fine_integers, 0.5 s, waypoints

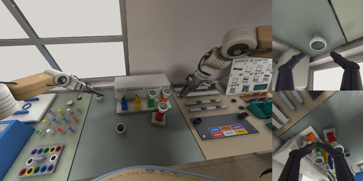R 412 -307 221, 13 18 -98, -81 59 0, 5, tips 0 -11 146, 0 10 147. L 614 228 89, 42 -32 -85, 60 80 -1, 71, tips 0 44 146, 0 -44 146. Base. Head -7 45. Camera 100 -10 610, 69 -9 -72, -12 -99 0
41158,-30725,22108,-13364,26239,1484,471,0,-1097,14585,0,1034,14657,61383,22829,8909,8209,24724,-2419,7089,0,4395,14608,0,-4355,14638,0,0,0,-1218,7936

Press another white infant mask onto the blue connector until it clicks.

41146,-30717,22103,-13263,26333,1489,421,0,-1123,14592,0,998,14643,61548,22909,7724,8142,24716,-2403,7147,0,4418,14609,0,-4317,14646,30,-13,-6,-1221,7936
